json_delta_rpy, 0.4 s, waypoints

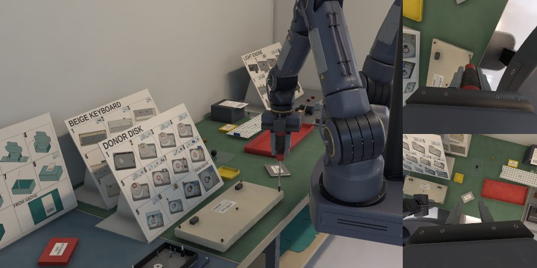R 328 -328 463, 39 5 -92, 15 -99 1, 38. L 294 -75 167, 0 -1 -100, -100 -7 0, 29. Base. Camera -45 1360 754, 36 -87 -34, -93 -37 -2

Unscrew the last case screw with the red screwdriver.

{"right": {"position": {"x": -0.2, "y": -0.2, "z": 0.0}}, "left": {"position": {"x": -3.2, "y": -2.1, "z": -1.5}, "rotation": {"roll": 0.3, "pitch": 0.5, "yaw": 56.8}, "grip": 0.00}}
